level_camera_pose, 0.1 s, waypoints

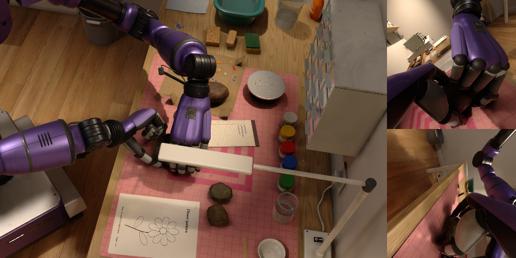R -19 1395 974, 70 71 -10, 14 0 99, 63, tips 27 17 218, 27 134 220, 11 79 109, -18 75 98, -39 74 89. L 52 1393 961, 0 100 0, 15 0 99, 118, tips 27 -10 220, 37 -155 220, 7 -152 219, -21 -150 213, -48 -153 191. Camera 1422, 6 79 61, 100 -7 0
R495849493570571490514500599063t500500500i500500500m500500500r500500500l500500500 L513848490500600500515500599118t500500500i500500500m500500500r500500500l500500500

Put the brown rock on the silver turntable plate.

R496845493570570489516500599047t500527497i502470494l501500500 L513848491500600500515500599103t500488501i500514500m501508500l500499500
